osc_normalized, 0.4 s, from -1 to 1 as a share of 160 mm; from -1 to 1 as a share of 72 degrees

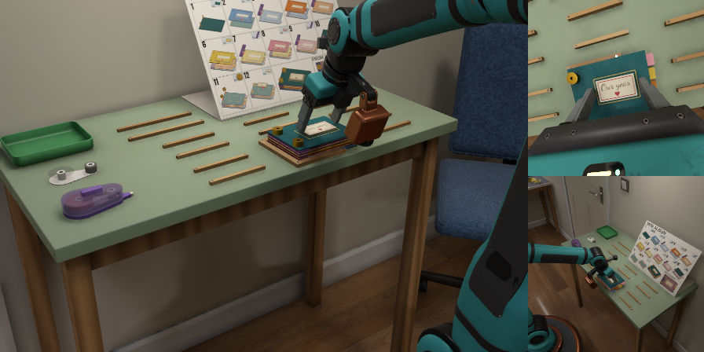R 522 -210 852, 41 -11 -91, -27 -96 0, 78. Camera -173 749 1340, 59 -67 -46, -75 -66 0

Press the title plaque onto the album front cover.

[0.039, -0.011, 0.013, 0.000, 0.000, 0.000, -0.41]
